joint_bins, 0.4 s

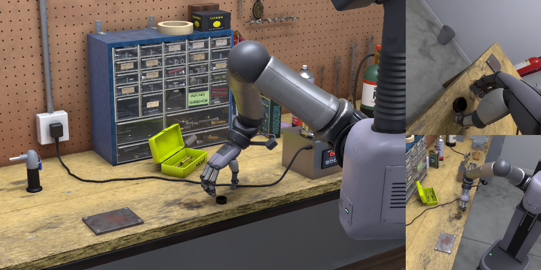R joints 128 1 -62 125 -88 78 31, 333 -352 39, 0 0 -100, 87 50 0, 50, tips 13 8 104, 17 70 105, 3 71 105, -10 73 102. Torso joints 770. Camera 497 1198 727, -7 -94 -33, -100 7 1

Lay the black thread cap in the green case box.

123 133 134 127 134 125 122 114 128 132 128 128 124 128 128 123 128 128 123 128 128
